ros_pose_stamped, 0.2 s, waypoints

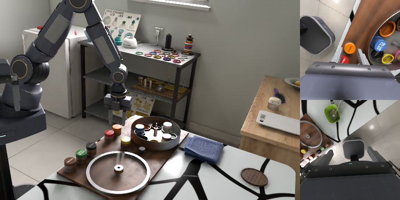R 444 44 328, 0 0 -100, 0 -100 0, 110. L 226 507 73, 0 0 -100, 64 77 0, 47. Base. Camera 1133 45 655, -75 52 -42, 53 84 9
right_pose: {position: {x: 0.4436, y: 0.0442, z: 0.3283}, orientation: {x: 1.000, y: 0.000, z: -0.001, w: 0.001}}
right_gripper: {position: 0.1100}
left_pose: {position: {x: 0.2262, y: 0.5071, z: 0.0728}, orientation: {x: 0.342, y: 0.940, z: 0.001, w: 0.001}}
left_gripper: {position: 0.0469}
base: {forward: 0.0000, left: 0.0000, turn_left: 0.000}

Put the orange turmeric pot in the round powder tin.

right_pose: {position: {x: 0.4436, y: 0.0443, z: 0.3283}, orientation: {x: 1.000, y: 0.000, z: 0.000, w: 0.000}}
left_pose: {position: {x: 0.2253, y: 0.5065, z: 0.0578}, orientation: {x: 0.342, y: 0.940, z: 0.000, w: 0.001}}
